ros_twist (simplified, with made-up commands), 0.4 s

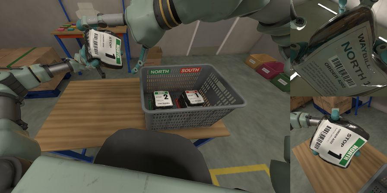R 395 131 1198, 36 79 -50, 63 -60 -50, 142, tips 0 -96 138, 83 47 138, -83 48 138. L 419 203 1161, -36 -79 50, 62 -60 -50, 106, tips 0 65 146, 51 -29 146, -51 -29 146. Base. Camera 102 13 1312, 63 9 -77, 14 -99 0

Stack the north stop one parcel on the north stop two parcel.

right_twist: {linear: {x: 0.025, y: 0.045, z: -0.031}, angular: {x: 0.00, y: 0.00, z: -0.02}}
right_gripper: {position: 0.142}
right_thumb: {thumb_x: 0.000, thumb_y: 0.000, thumb_z: 0.000}
right_index: {index_x: 0.000, index_y: 0.000, index_z: 0.000}
right_middle: {middle_x: 0.000, middle_y: 0.000, middle_z: 0.000}
left_twist: {linear: {x: 0.000, y: 0.000, z: 0.000}, angular: {x: 0.00, y: 0.00, z: 0.00}}
left_gripper: {position: 0.091}
left_thumb: {thumb_x: 0.000, thumb_y: 0.000, thumb_z: 0.000}
left_index: {index_x: 0.000, index_y: 0.000, index_z: 0.000}
left_middle: {middle_x: 0.000, middle_y: 0.000, middle_z: 0.000}
cmd_vel: {linear: {x: 0.000, y: 0.000}, angular: {z: 0.000}}
